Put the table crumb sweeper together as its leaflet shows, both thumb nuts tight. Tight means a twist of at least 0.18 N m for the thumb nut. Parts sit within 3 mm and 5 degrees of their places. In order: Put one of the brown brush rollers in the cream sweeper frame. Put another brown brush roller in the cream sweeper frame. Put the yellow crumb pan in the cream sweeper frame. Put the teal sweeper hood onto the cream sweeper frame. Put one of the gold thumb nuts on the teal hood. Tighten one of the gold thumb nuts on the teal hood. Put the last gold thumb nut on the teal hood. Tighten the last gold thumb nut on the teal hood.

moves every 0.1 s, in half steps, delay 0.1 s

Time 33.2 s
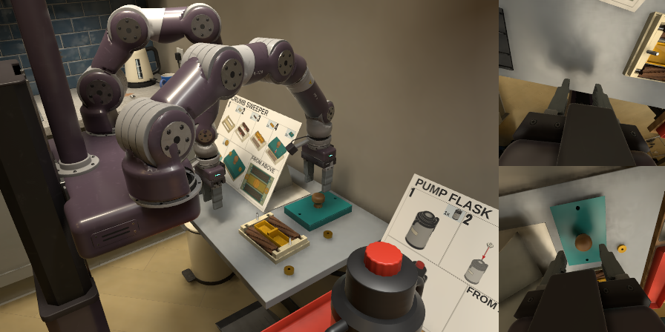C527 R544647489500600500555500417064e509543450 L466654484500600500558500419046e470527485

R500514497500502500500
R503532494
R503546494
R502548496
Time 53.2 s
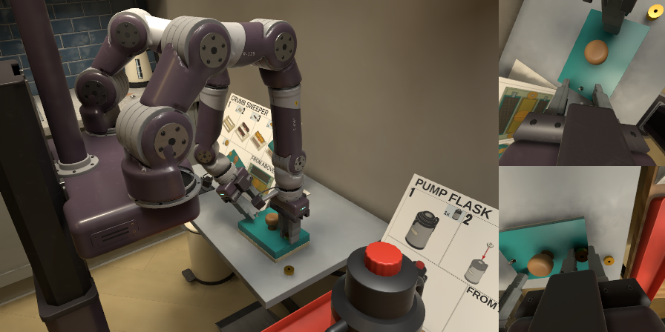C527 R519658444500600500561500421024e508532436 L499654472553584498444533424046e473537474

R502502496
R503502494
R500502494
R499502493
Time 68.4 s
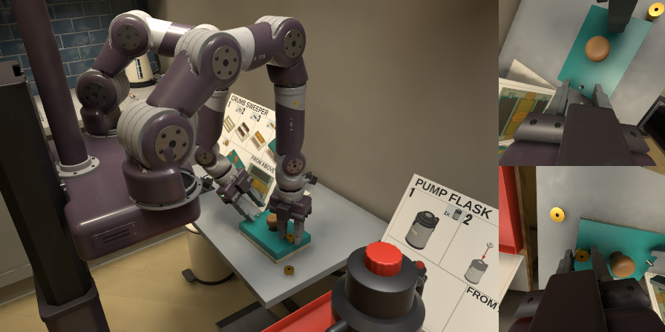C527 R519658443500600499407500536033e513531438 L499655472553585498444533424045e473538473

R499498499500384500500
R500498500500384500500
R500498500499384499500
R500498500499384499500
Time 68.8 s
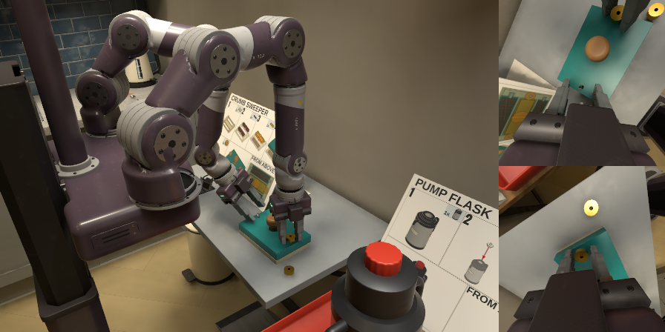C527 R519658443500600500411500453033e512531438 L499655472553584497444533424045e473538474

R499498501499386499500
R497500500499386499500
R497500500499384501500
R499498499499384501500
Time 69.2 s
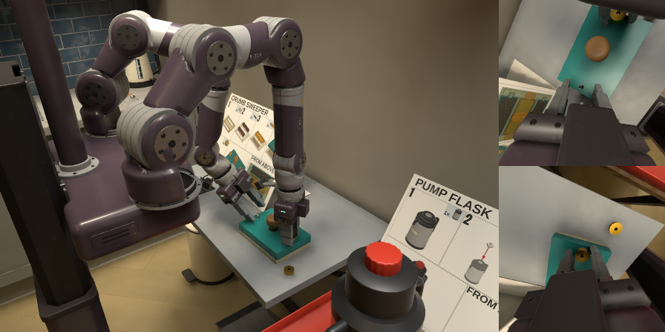C527 R519658443500600500476500403033e512531438 L499655472554584497444533424045e473538474

R499498499500384500500e507500505
R499500499500386500500e499502499
R497500500499386499500
R497498500499384499500e497500500
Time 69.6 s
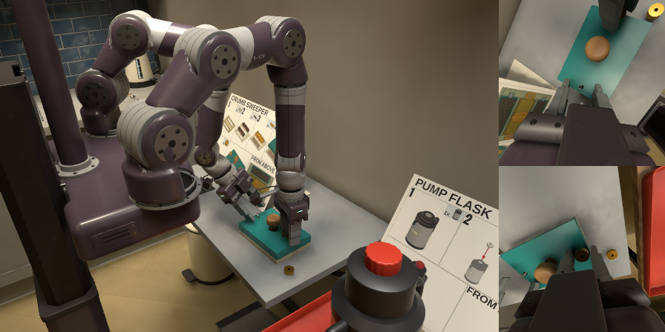C527 R519659443499600500547500412033e513531438 L499655472554584497444533424045e473538474

R497498500500384500500e499500501
R499498499500386500500e500502500
R500498500499386499500e500500500
R500498500499384499500e499500501
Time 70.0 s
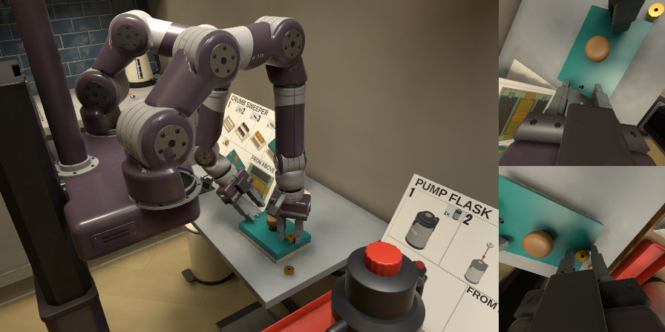C527 R519658443499600500597501477033e512531438 L499655472554584497444533424045e473538474

R497498500499386499500e501500501
R497498500500386500500e500502503
R497498500500384500500e500502503
R499500499499384499500e501500501
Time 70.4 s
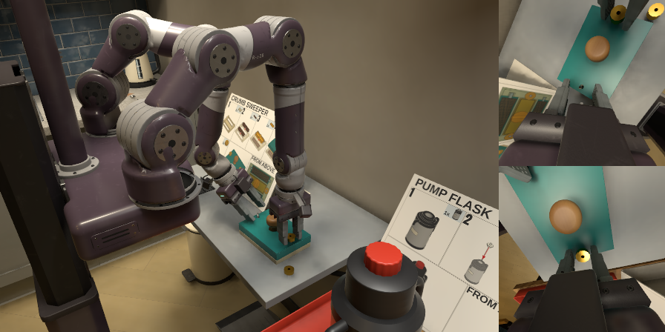C527 R519658443499600500582501557033e512531438 L499655472554584497444533424045e473538474

R500500500499384499500e499502501
R500498500500386500500e499500501
R497498500500386500500e500500500
R497498500500386500500e499502501
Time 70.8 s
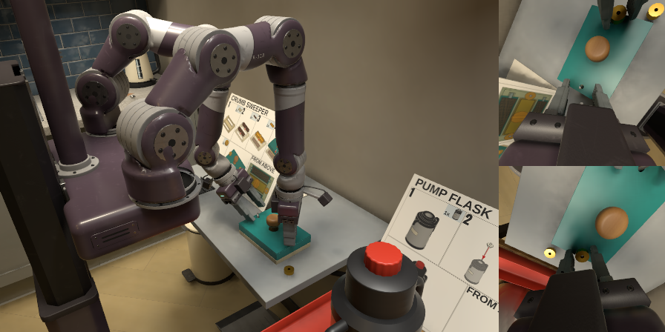C527 R519658443499600500501500600033e512531438 L499655472554584497444533424045e473538474

R500498500499392499500e499502501
R500498500500430500500e500500500
R497500500500474500500e530498524
Re529496522
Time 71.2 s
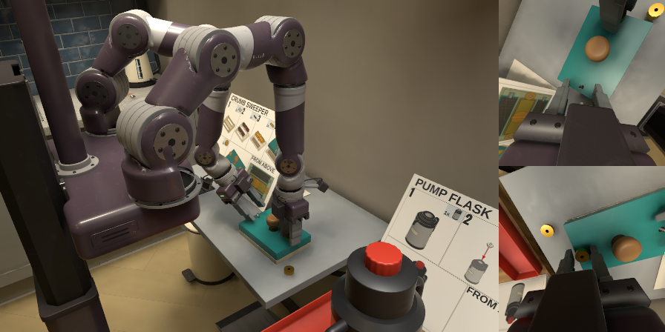C527 R519658443499600500451500587033e512531438 L499655472554584497444533424045e473538474

Re529496525
hold
hold
R499498499500548500481
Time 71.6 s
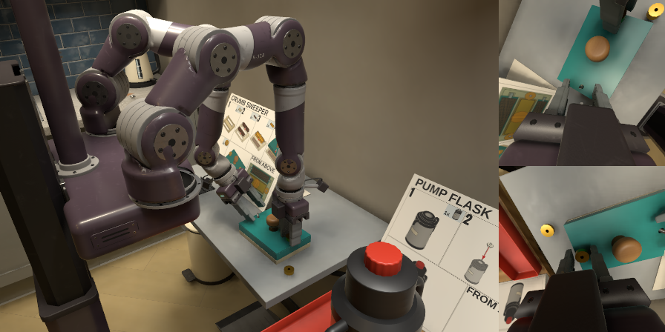C527 R519659443499600499451500587033e512531438 L499655472553584497444533424045e473538474

R499498499500594500500
R499498499500614500500
R499498499500618500500
R499498499500616500500
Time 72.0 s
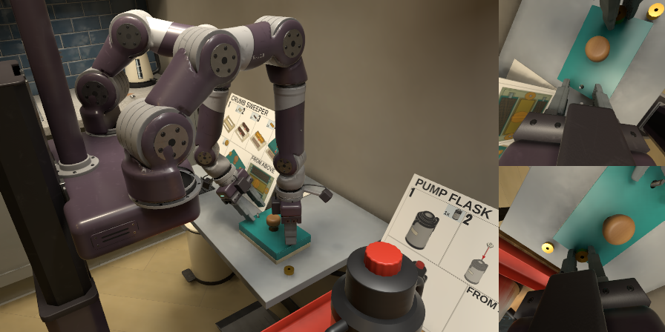C527 R519658443499600499524501597024e513531438 L499655472554584497444533424045e473538474

R499498499500616500500
R497498497500616500500
R497498497500618500500
R499498499500616500500
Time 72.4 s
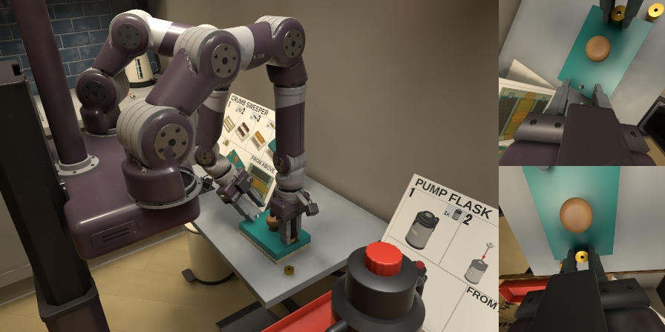C527 R519658443499600499583501556024e513531438 L499655472554584497444533424045e473538474

R499498499500616500500 L499504501
R497498500500616500500
R497498500500616500500
R497498500500614500500
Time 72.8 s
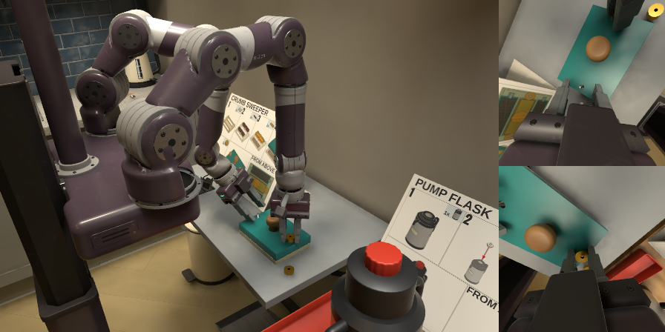C527 R519659443499600499593501464024e513531438 L499655472553585497444533424045e473538474

R497500500500614500500
R496498498500616500500
R496498498500616500500
R496498501500616500500
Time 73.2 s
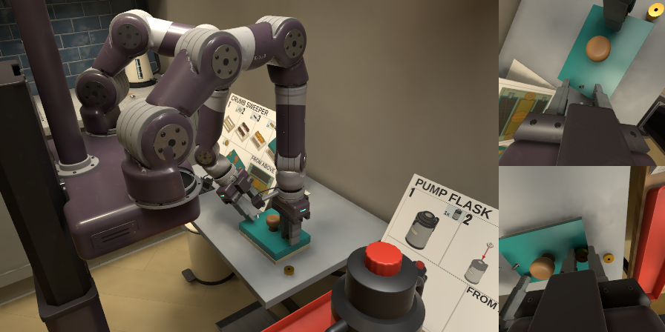C527 R519659442499600499535500406024e513531438 L499655472553585497444533424045e473538474

R496500501500616500500
R496500501500614500500
R494498500500614500500
R494498500500614500500
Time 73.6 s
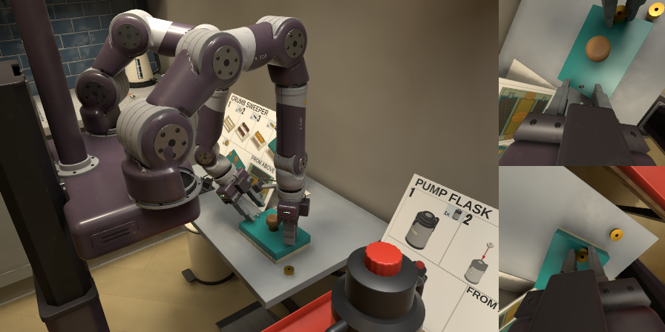C527 R519659443499600500453499412024e513531438 L499655472553585498444533424045e473538474

R496500501500616500500
R496500501500616500500
R496498501500616500500
R497498503500616500500
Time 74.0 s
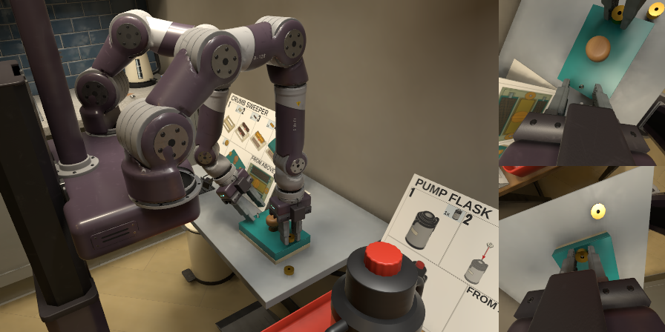C527 R519659442499600499403499477024e513532438 L499655472553585498444533424045e473538474

R497498503500616500500
R497498503500616500500
R497498503500608500500
R497498503500568500500
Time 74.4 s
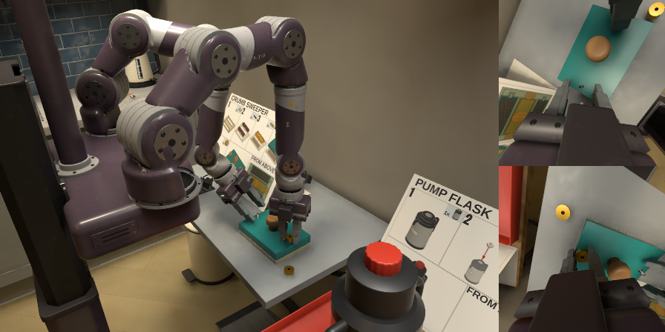C527 R519659442499600499412500548024e513532438 L498655472553585498444533424045e473538474

hold
R496498501500502500500
hold
hold
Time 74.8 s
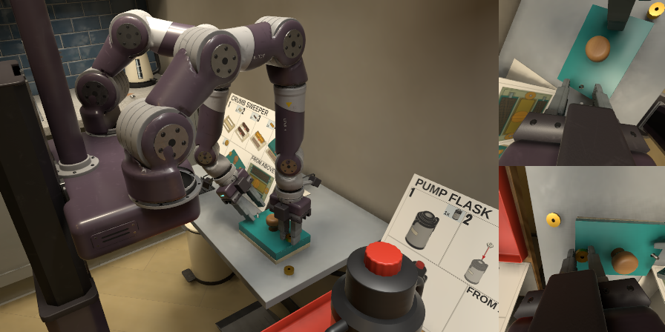C527 R519659442500600499425500566024e513532438 L498655472553585498444533424045e473538474

R497498500500500500500
hold
hold
hold
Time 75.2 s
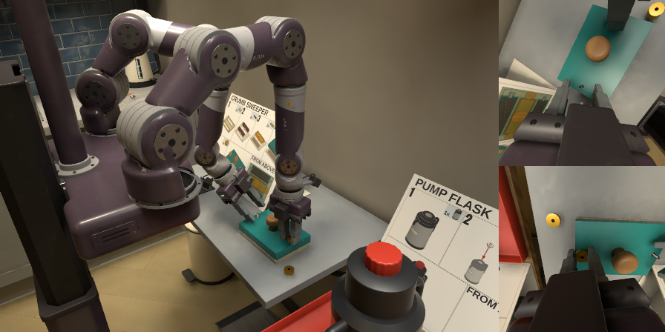C527 R519659442499600499425500566024e513532438 L498655472553585498444533424045e473538474

R497498500500500500500
hold
hold
hold
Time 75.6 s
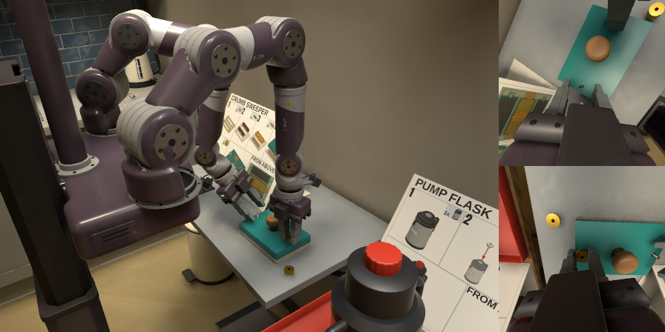C527 R519659442499600499425500566024e513532438 L499655472553585497444533424045e473538474

R497498500500490500510
R497498500500450500509
R497498500500408500500
R497500500500386500500
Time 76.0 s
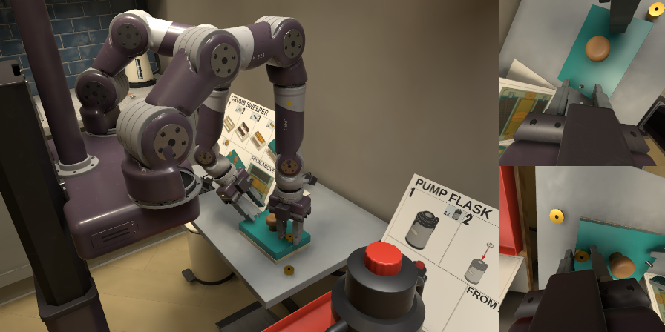C527 R519659443499600499407500538033e513531438 L498655472553585497444533424045e473538474

R499500499500382500500
R500498500500384500500
R499498499500386500500
R499500499500390500500
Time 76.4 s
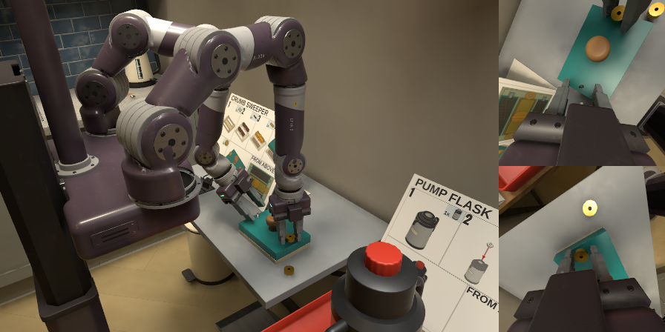C527 R519659443499600499406499465033e513532438 L499655472553585497444533424045e473538474

R500498500500392500500
R500498500500392500500
R499498499500388500500
R499500499500384500500
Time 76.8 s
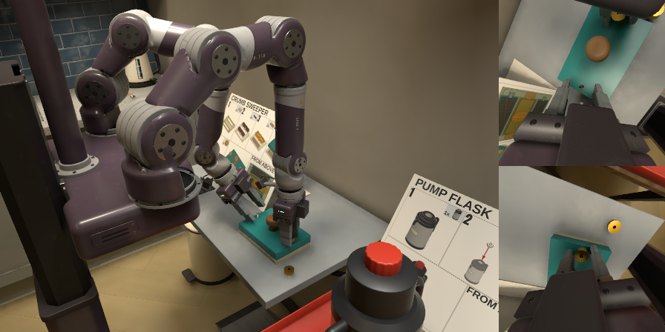C527 R519659442499600500471499404033e513532438 L499655472553585497444533424045e473538474

R500498500500384500500
R500498500499386499500
R499498499499384499500
R497498500499384501500
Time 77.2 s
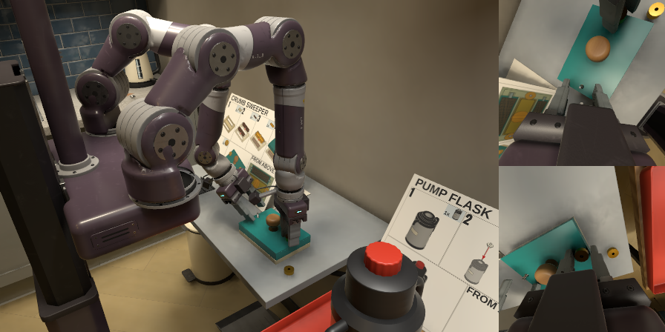C527 R519659442500600499552500415033e512532437 L498655472553585497444533424045e473538474

R499500501499384501500
R500500500500386500500
R500498500500384500500
R499498499500384500500
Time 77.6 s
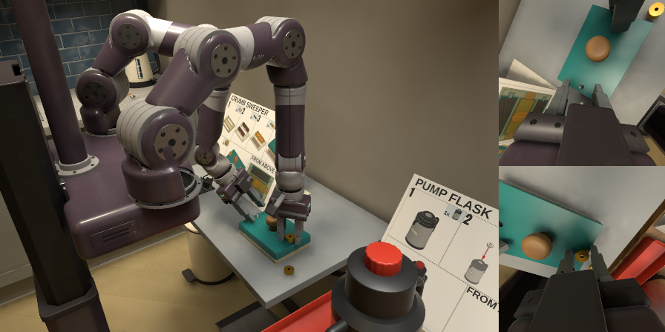C527 R519659443499600500596501472033e513532438 L499655472553585497444533424045e473538474

R499500499500384500500
R500498500500386500500
R500498500499386499500
R499498501499386499500
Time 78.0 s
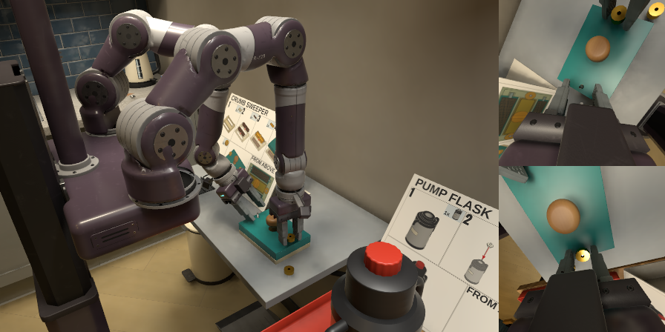C527 R519659443499600499584502554033e513532438 L499655472553585497444533424045e473538474

R499498501500386500500
R499500499500384500500
R500500500500384500500
R500498500500384500500
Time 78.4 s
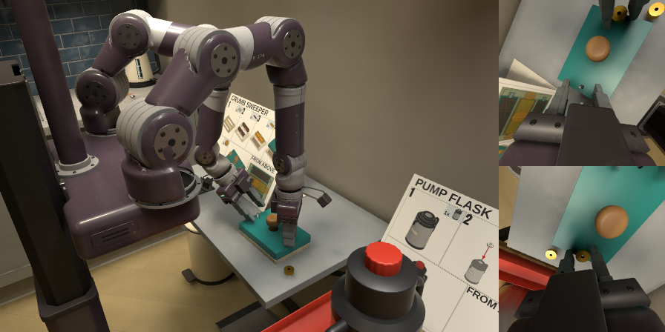C527 R519659443499600499505501600033e512532438 L499655472553585497444533424045e473538474

R499498501500388500500
R499498501500422500500
R497498500500468500500
R499498499
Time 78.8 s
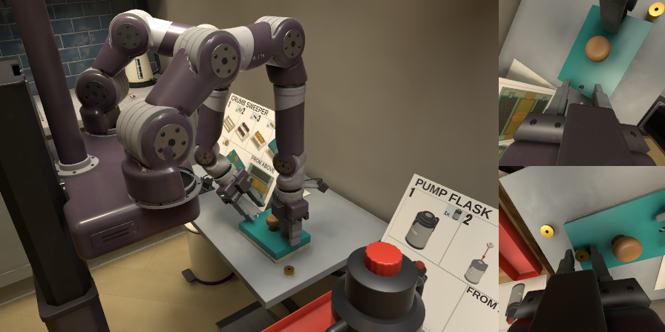C527 R518659443499600499450500587033e513532438 L499655472553585497444533424045e473538474

hold
R499500499500504500481
R499500499500540500500
R500500500500584500500
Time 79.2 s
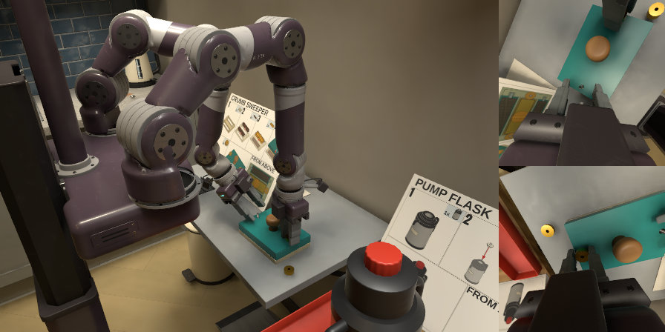C527 R519659443499600499460500592025e513532438 L499655472553585497444533424045e473538474

R499500499500610500500
R499500499501614499500
R499500499501592499500
R499500499500562500500 L499504499
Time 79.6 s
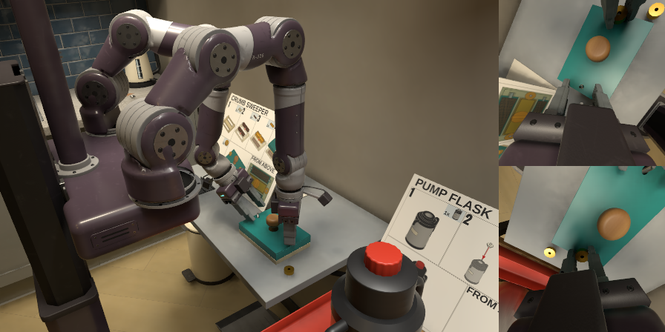C527 R519659443499600500533501594025e512532438 L499655472553585497444533424045e473538474

R499498499500544500500
R499498499500538500500
R499498499500538500500
R499500499500540500500
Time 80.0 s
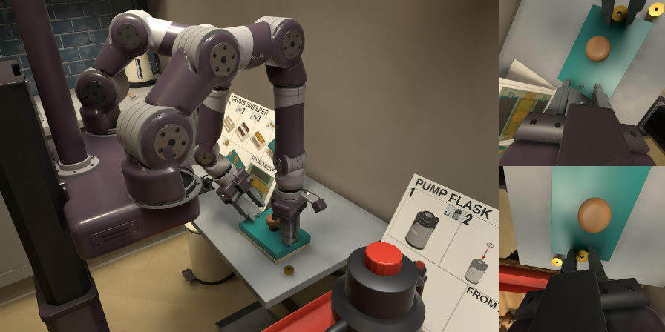C527 R519659443499600499557501582025e512532438 L499655472553585497444533424045e473538474

R499500499500564500500
R499500499500594500500
R497500500500610500500
R497500500500614500500
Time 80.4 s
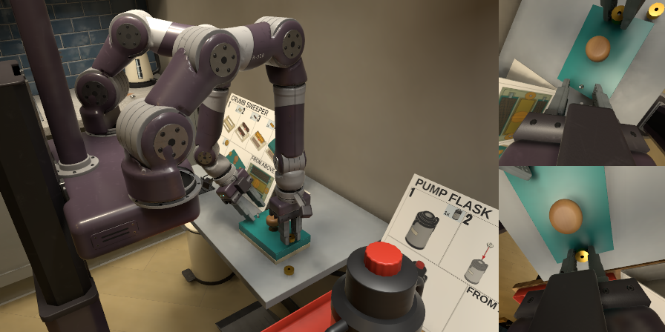C527 R519659443499600499595501530025e512532438 L499655472553585497444533424045e473538474

R497500500500616500500
R497500500500616500500
R497500500501616499500
R497500500501614499500
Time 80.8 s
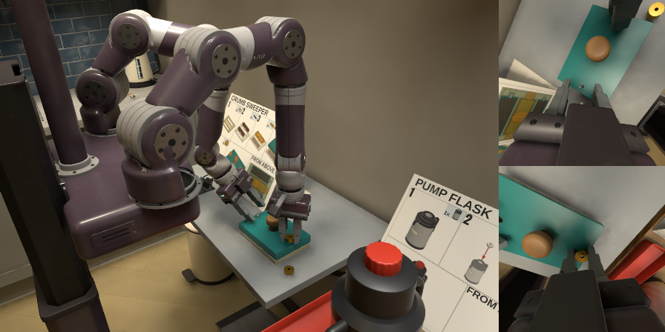C527 R519659443499600499586500449025e512532438 L499655472553585498444533424045e473538474

R496500498500616500500
R496498498500616500500
R497498500500616500500
R496500501500616500500
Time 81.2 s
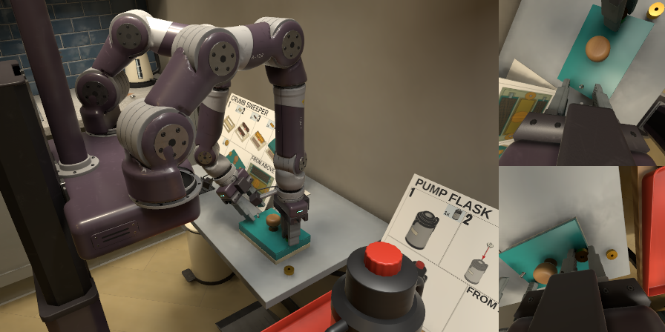C527 R519659443499600499518499402025e512532437 L499655472553585498444533424045e473538474

R496500501500616500500
R496500501501616499500
R496498501500616500500
R496498501500616500500
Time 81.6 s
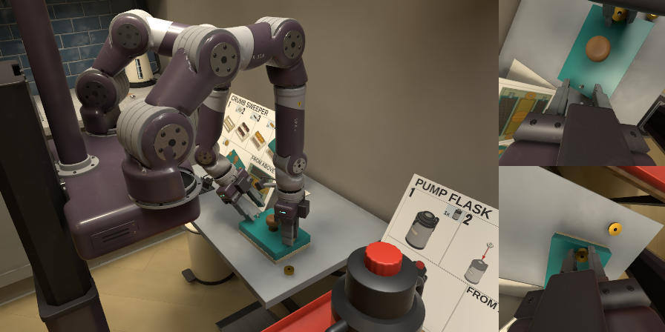C527 R519659442499600499438499421025e512532438 L498655472553585498444533424045e473538474

R497498503500614500500
R497498503500614500500
R497498503500616500500
R497498503501616501500
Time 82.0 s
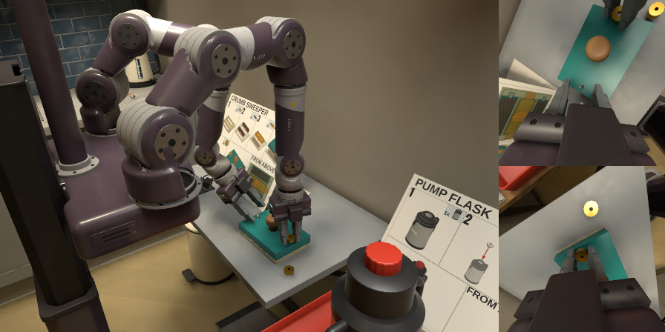C527 R519659442500600499400499494025e513532438 L498655472553585498444533424045e473538474

R497498503501616501500
R497498503500612500500
R497498503500576500500
R497498503500534500500
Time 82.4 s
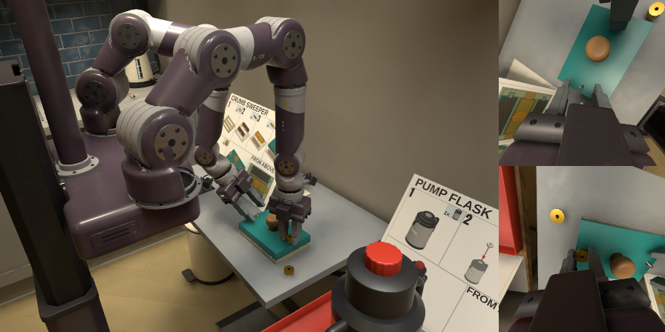C527 R519659442499600499420500560024e513532438 L498655472553585498444533424045e473538474

hold
hold
R496498501500450500510
R496498501500402500508
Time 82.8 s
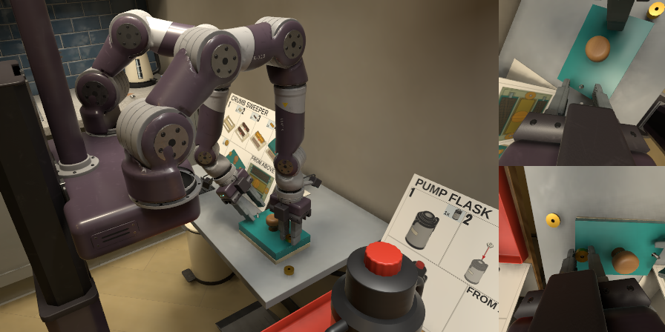C527 R519659442499600499418500558024e513532438 L498655472553585498444533424045e473538474

R496498501500380500500
R499500499500380500500
R499500499500382500500
R499498499501382501500
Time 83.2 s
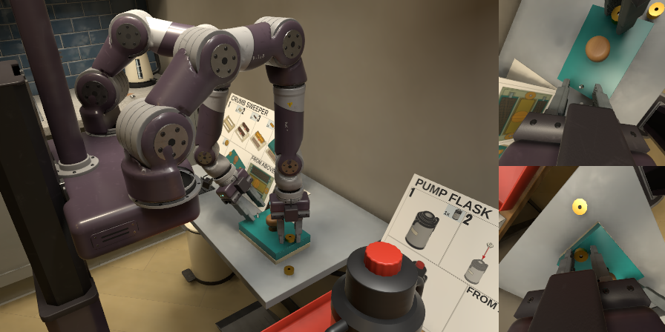C527 R519659443499600499401499486032e513532439 L498655472553585498444533424045e473538474

R500498500500382500500
R499500499500384500500
R499500499500384500500
R500498500500386500500
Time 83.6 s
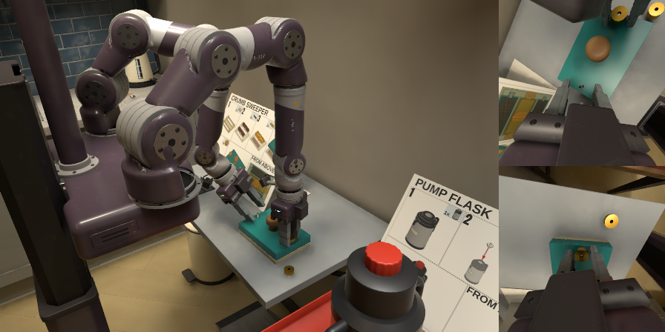C527 R519659443499600499455499411032e513532438 L498655472553585497444533424045e473538474

R499498499500386500500
R499498499500384500500
R499498499500384500500
R499498499500384500500
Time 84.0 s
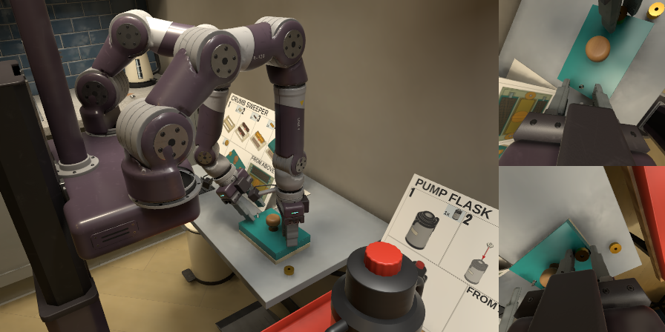C527 R519659443499600500537500407032e513532438 L498655472553585498444533424045e473538474

R500500500500384500500
R500500500499384499500
R500498500499384499500
R499498499500386500500
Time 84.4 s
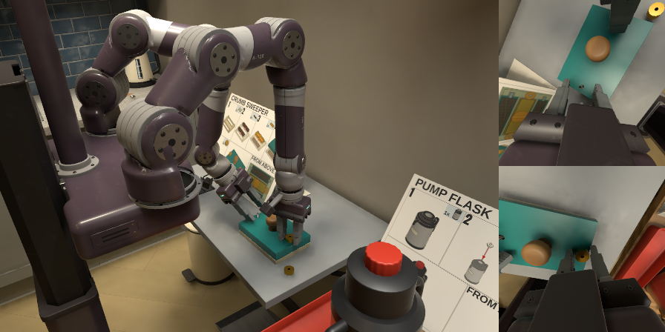C527 R519659443500600499590500457032e512532438 L498655472553585497444533424045e473538474

R499498499499386501500
R500500500500384500500
R499500499500384500500
R500498500500384500500
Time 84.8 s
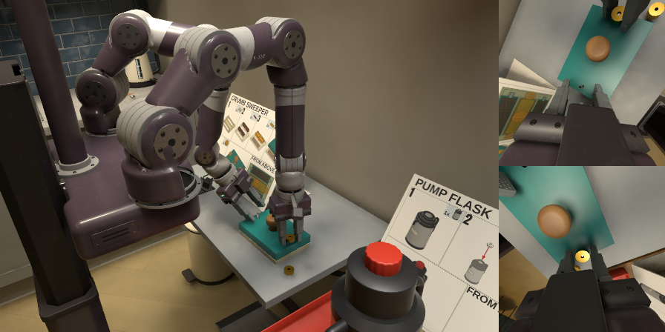C527 R519659443499600500587501549032e513532438 L498655472553585497444533424045e473538474

R499498499499384499500
R500498500500384500500
R500498500500386500500
R500500500500384500500
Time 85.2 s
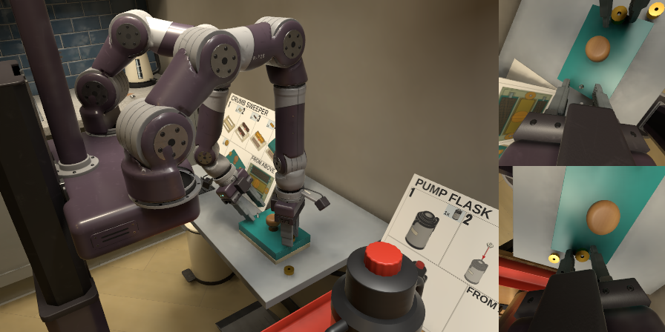C527 R519659443499600499522501598032e513532438 L498655472553585498444533424045e473538474

R499498501501384499500
R499498501500392500500
R499498499500432500500
R500500500500474500500
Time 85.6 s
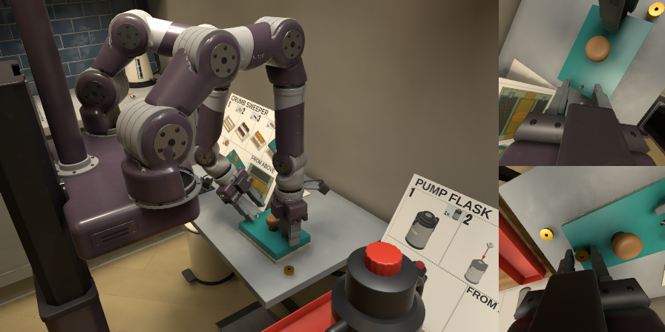C527 R519659443499600499455500589032e512532438 L498655472553585498444533424045e473538474

hold
hold
R499498499500548500482
R499498499500596500500
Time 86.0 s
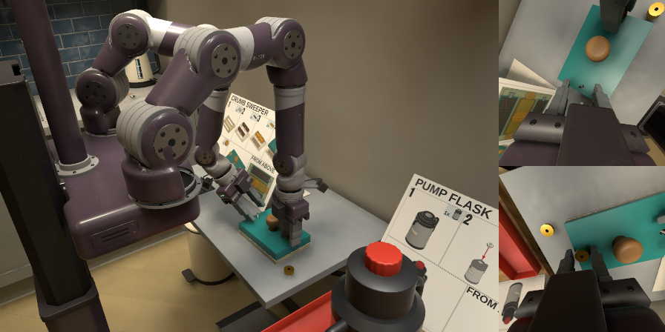C527 R519659443499600499461500592025e513532438 L498655472553585498444533424045e473538474

R497498497500616500500
R497498500501616499500
R497498500501618499500
R497498500500618500500
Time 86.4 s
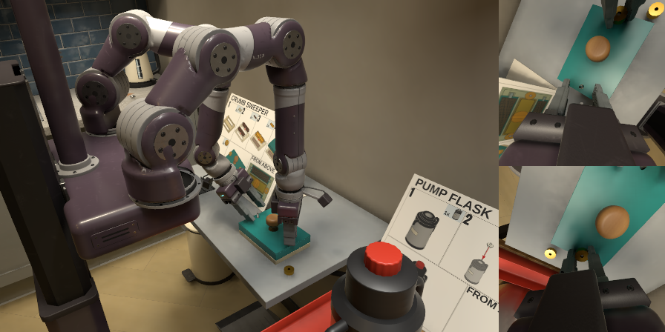C527 R519659443500600499544501590024e512532438 L498655472553585498444533424045e473538474

R497498500501616501500
R497498500501616501500
R497498500500616500500
R497498500500616500500
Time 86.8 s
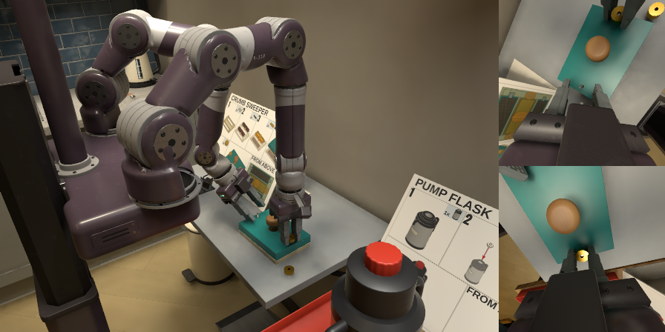C527 R519659443499600499593501537024e513532438 L498655472553585498444533424045e473538474

R496498501500614500500
R496498501500616500500
R497498500501616499500
R497500500501616499500
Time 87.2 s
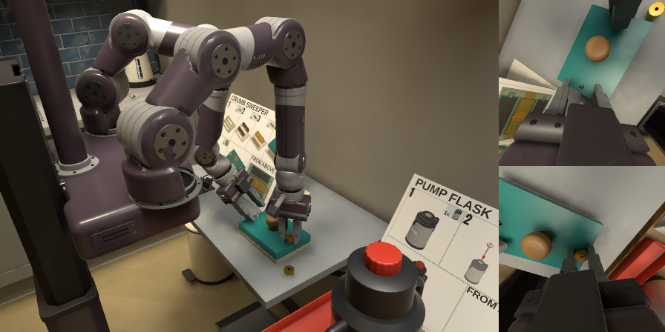C527 R519659443499600499584500446024e512532438 L498655472553585498444533424045e473538474

R497498500500616500500
R497498500500616500500
R497498500500616500500
R497498500500614500500
